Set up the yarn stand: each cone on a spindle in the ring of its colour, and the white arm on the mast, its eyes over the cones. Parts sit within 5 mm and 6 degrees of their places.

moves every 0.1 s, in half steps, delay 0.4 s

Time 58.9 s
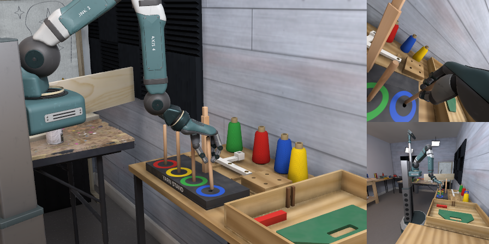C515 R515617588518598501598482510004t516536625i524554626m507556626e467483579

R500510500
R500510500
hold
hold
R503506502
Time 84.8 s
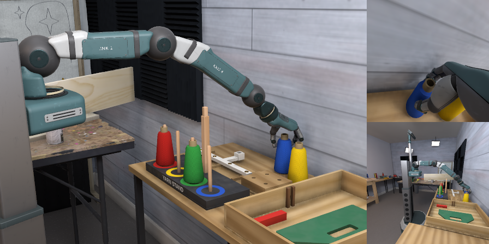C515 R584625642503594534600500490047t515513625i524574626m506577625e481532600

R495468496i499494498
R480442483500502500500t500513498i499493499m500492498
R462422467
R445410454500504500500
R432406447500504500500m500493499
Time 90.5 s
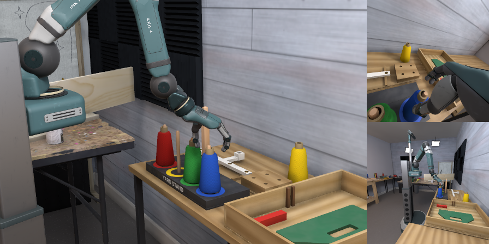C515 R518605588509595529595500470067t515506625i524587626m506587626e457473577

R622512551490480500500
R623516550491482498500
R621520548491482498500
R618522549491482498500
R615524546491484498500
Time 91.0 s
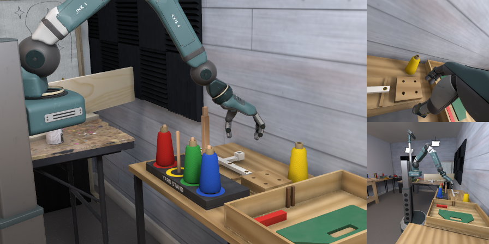C515 R549603601501598518600500491067t515506625i524587626m506587626e467484583

R605524544492486497500
R579518534495490496500
R552512521497494498500
R526506509
hold
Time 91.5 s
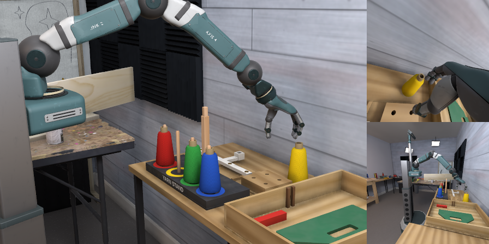C515 R580608613498600509600501507067t515506625i524587626m506587626e480512589

hold
hold
R502518501t500504500i500496500m500495500
R503536500
R503554500i500496500m500495500
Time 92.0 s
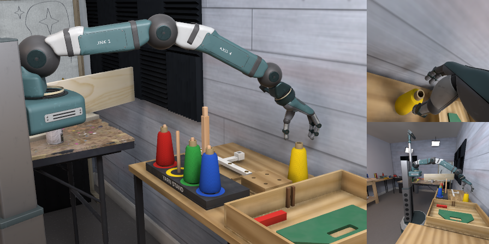C515 R590610617499600507599500512067t515506625i524587626m506587626e483523590

R501564498t500504500i500496500m500494500
R500554500i500496500m500494500
R500534500t500504500i500495500m500494500
R500516500t500504500i500495500m500494500
Rt499504500i500495500m500494500
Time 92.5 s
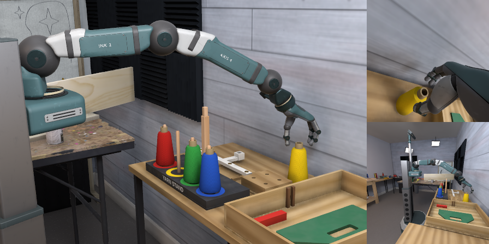C515 R590619617499600507599500512059t516509625i524583626m506582626e484532590

Rt499504500i500494500m500499500
Rt500499500i500494500m500500499
R497502500i500494500
Rt500502499i500498499m500497499
Rt500509499i499498499m500495499
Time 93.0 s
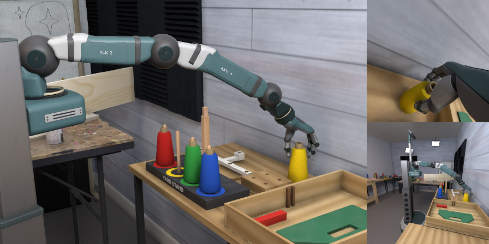C515 R590625617499600507599500512047t515514625i524576626m506575626e484537590

R500498500t501514498i499497499m500494499
R500484500t501514498i499495499m500494498
R494468501m500493498
R471444498i499494499
R444426495500498500500t500512499
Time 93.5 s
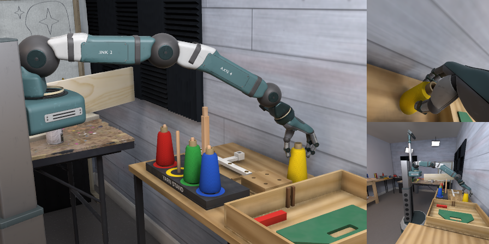C515 R590625617499600507599500512045t515514624i524573625m507574625e484536590

R420416490
R404418485
R396422482
R392426481
R390428483
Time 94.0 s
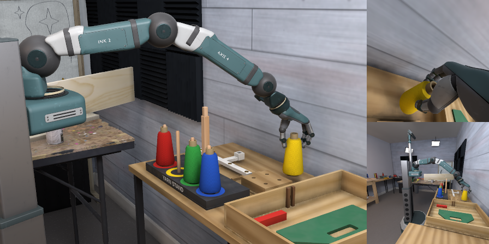C515 R582613617500600507599499512043t515515624i523573625m507574625e479509590

R388430483
R387434488499498502500
R384438491498496503500
R383442500498494503500
R381446508500492503500
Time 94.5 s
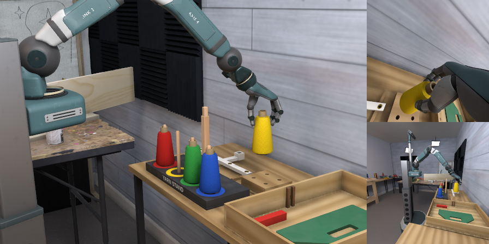C515 R557594612500600507599499512043t515515624i523572625m507574625e465483587

R380454520500490503500
R380462533499484502500
R384474551499480502500
R392488567500476503500
R415508574500476503500
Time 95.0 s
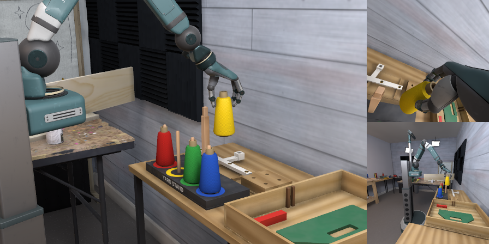C515 R522577611500600507598499517043t515515624i523572625m507574625e435459583

R438522569500478503500
R467532548500486503500
R485530526
R494518511500498500500
R496506505500498500500
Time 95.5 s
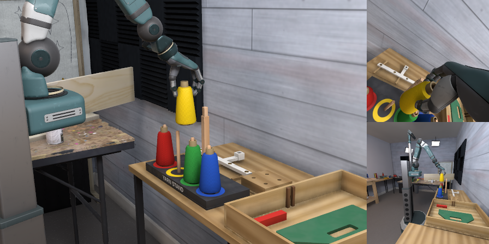C515 R496574625498600506593499536043t515515624i523572625m507574625e421454584

hold
hold
R499508502
R497520500499500502500
R498536499
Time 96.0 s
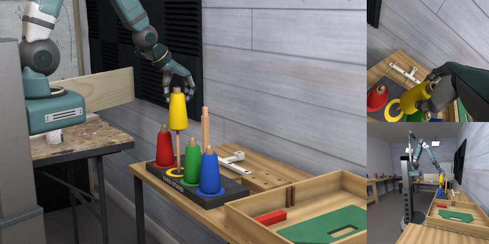C515 R492579629497600506591500541043t515515624i523572625m507574625e425455586

R500548500
R500566500
R502582501
R502592501
R500592500
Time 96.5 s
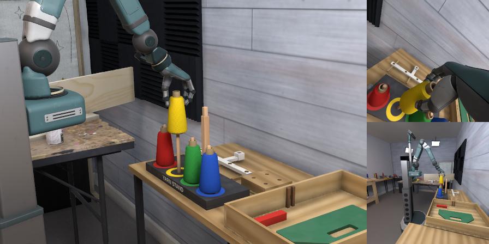C515 R492585630496600506591501541043t515515624i523572625m507574625e430458590

R498584499
R500570500
R500550500
R500530500
R500512500t499513498i500495499m499493498
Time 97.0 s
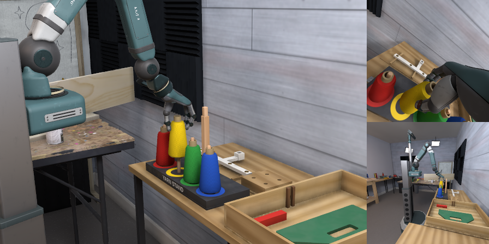C515 R492608630496600506591502541043t515515624i523572625m507574625e450472601

R498502499
hold
hold
Rt501510499i500496500m500494499
Rt500503500i500499500m500498500
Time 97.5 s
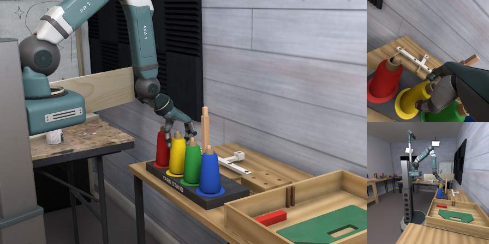C515 R492618630496600506591501541043t515515624i523572625m507574625e455479604

Rt500499500i500501500m500501500
Rt500497500i500503500m500503500
Rt500495500i500505500m500505500
Rt501491500i500512500m500511500
Rt501494500i500510500m500508500
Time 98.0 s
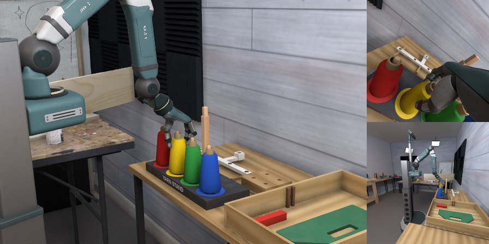C515 R492618630496600506591501541045t514514625i524573626m506575626e455478604

Rt501498500
R500498500
R500488500t500502500
R500474500
R500452500
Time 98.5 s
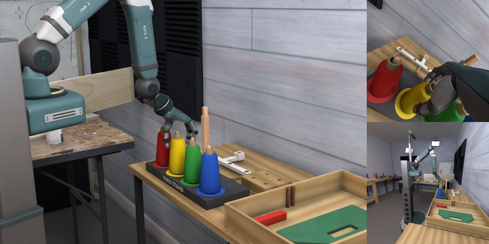C515 R492618630496600506591501541063t515506625i524585626m506585625e455478604

R504434505499498502500
R515436516495496504500
R533452532492494507500
R562476551491492508500
R581502566491492508500
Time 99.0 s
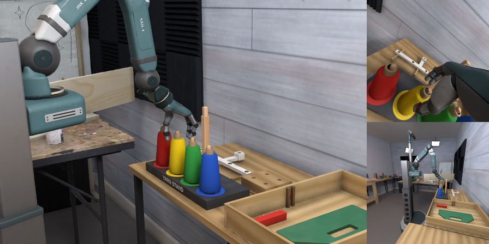C515 R493608630496600505591502541062t515508625i524585626m506585625e448471600

R592526571493494510500
R597544570494494508500
R598556566494496505500
R598564563496496505500
R594570561498498503500
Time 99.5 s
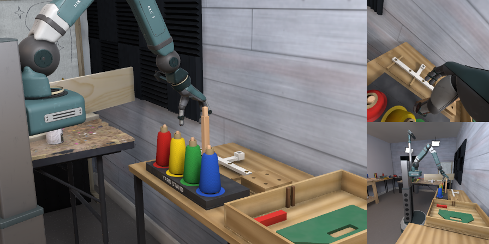C515 R506603642489599498588511546062t515508625i524585626m506585625e448471601

R591572558498498503500
R586570555499498502500
R578566549500498500500
R558552536500498500500
R539534524
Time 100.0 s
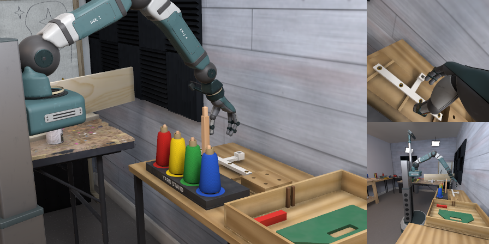C515 R535621661482598492585520548062t515508625i524585626m506585625e467503614

R520516513
R506506502501500498500
hold
hold
R500512500t500505500i500495500m500495500
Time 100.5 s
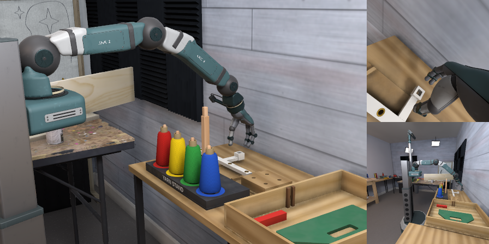C515 R548632669481598490584521549062t515508625i524585626m506585625e472527617

R498524499
R498536499m500495500
R500540500t500504500i500495500m500495500
R500536500t500504500i500495500m500495500
R500524500t500504500i500495500m500495500
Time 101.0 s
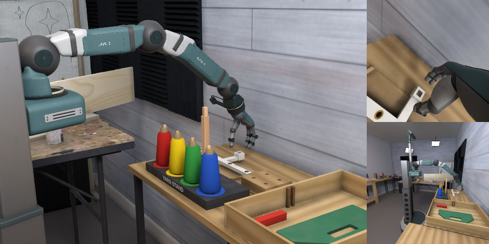C515 R548635669481598491584521549056t515511625i524582626m506582625e472529618

R500512500t500504500i500495500m500495500
Rt500504500i500494500m500495500
Rt500504500i500494500m500495500
Rt500505500i500494500m500495500
Rt500505500i500494500m500495500
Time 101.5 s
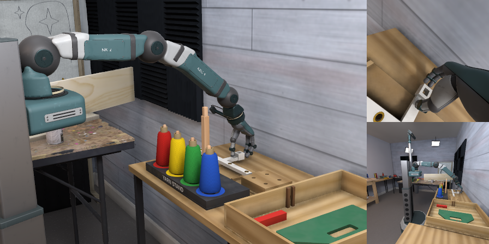C515 R548642669481598491584521549043t515517625i524575626m506575625e473537618

R500500500t500506500i500494500m500495500
Rt500506500i500494500m500495500
Rt500506500i500499500m500495500
Rt500507499m500499499
Rt500504499i499497499m500499499
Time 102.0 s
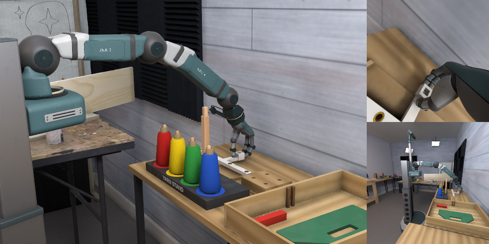C515 R548642669481598491584521549032t515520625i524567626m506568626e473537618

Rt500507499i499494499m500497499
Rt501510498i499492498m500494498
R500500500t501512497i499492498m500493498
R500488500
R500470500t501512497
R500440497498498499500
R496414492498496499500
